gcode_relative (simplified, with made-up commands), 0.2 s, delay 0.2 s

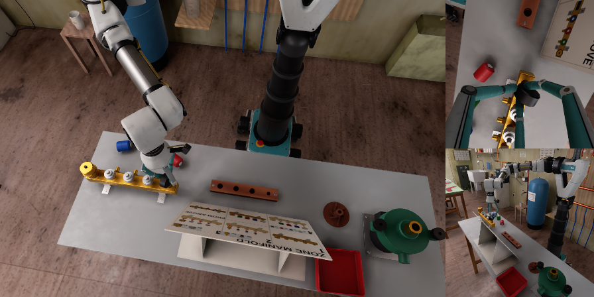R 545 -347 120, 0 0 -100, 97 -22 0, 14, tips 0 -10 197, 13 7 199, -14 8 199. Base. Camera 825 -108 947, -44 -9 -89, -18 98 -2

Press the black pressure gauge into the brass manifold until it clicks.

G91 G1 X0.7 Y1.5 Z0.0 A-0.4 B0.1 C-8.1 S35.1
